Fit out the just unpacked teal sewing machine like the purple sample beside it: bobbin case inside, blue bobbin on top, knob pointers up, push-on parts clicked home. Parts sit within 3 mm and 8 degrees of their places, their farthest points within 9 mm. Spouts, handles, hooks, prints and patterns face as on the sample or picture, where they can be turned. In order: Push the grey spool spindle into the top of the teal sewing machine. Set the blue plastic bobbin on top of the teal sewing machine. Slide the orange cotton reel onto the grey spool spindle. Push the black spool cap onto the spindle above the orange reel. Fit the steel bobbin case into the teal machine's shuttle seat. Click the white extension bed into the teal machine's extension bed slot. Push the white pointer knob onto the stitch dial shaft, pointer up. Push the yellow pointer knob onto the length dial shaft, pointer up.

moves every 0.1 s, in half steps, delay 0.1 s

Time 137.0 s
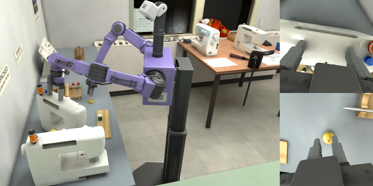C530 R408731637478597486448501586026e464609658 L379681544486597479421502561094e452622504

R494518499
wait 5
R494504499
hold
hold
R493516498
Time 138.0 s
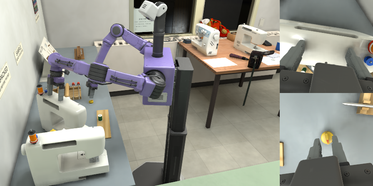C530 R408735638479597488450500586026e462611656 L379681544486597479421502561094e452622504

R492528499500498500500
R490542497
R490546497
R492542496
R493532498
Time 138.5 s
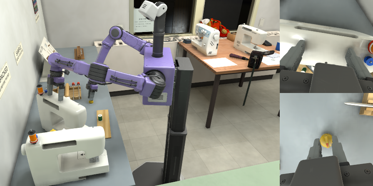C530 R408741638479597488449500586026e460615656 L379681544486597479421502561094e452622504

R493522498
hold
hold
hold
R494504499500500500474
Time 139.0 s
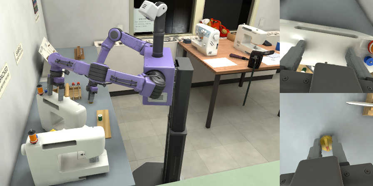C530 R407744638479597488449500586026e459618656 L379681544486597479421502561094e452622504

hold
hold
hold
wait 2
R496486498
R496468498
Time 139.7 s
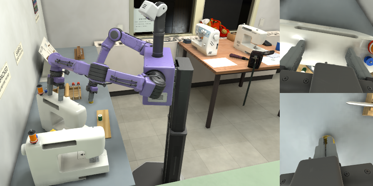C530 R407744638479597487449500586006e459618656 L379681544486597479421502561094e452622504

R493454498501488502500
R493450498502476506500
R491450495505464509500
R491452492507458512500
R490454487508454514500
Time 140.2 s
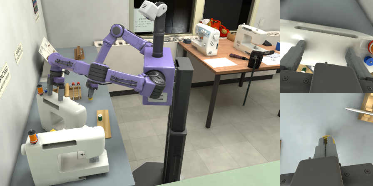C530 R407734637477596486438496579006e462612658 L379681544486597479421502561094e452622504

R489458483508450514500
R488462481507450515500
R487464480507450515500
R487468480508452517500
R487470477508452517500
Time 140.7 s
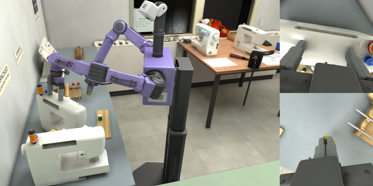C530 R406725634472594482417485554006e467607662 L379681544486597479421502561094e452622504

R488472474508452517500
R488472474508452517500
R488474474509452518500
R488476471509452518500
R487478470509454521500
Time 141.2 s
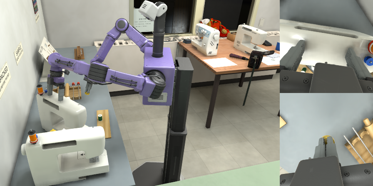C530 R405719630467592478407472523006e470605666 L379681544486597479421502561094e452622504

R488478469509454521500
R488480469509454521500
R490480470509454521500
R490482470509454521500
R488482469510454523500
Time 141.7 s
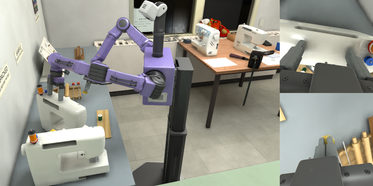C530 R403714624461588472410457491006e472604668 L379681544486597479421502561094e452622504

R490484467510456523500
R490484467508456524500
R490484467510456525500
R490484467510456525500
R490484467511456527500
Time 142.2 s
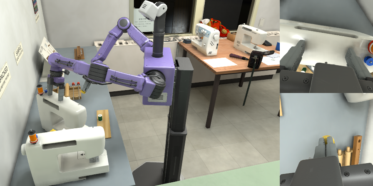C530 R402710618457583465426445462006e473605670 L379681544486597479421502561094e452622504

R491486466511458527500
R491486466509458528500
R490486465509458528500
R489486466509458528500
R489486466510460530500
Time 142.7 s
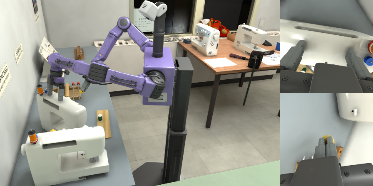C530 R402707612453577457452437439006e473604669 L379681544486597479421502561094e452622504

R491486466509462531500
R490486465510462533500
R490486465510462533500
R489488466511462534500
R487488464510464535500
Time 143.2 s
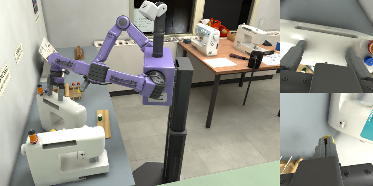C530 R401703605449569449485435426006e472599659 L379681544486597479421502561094e452622504

R487488464510464535500
R488486461511466537500
R488486461509466538500
R488488461509468538500
R486488463509468538500
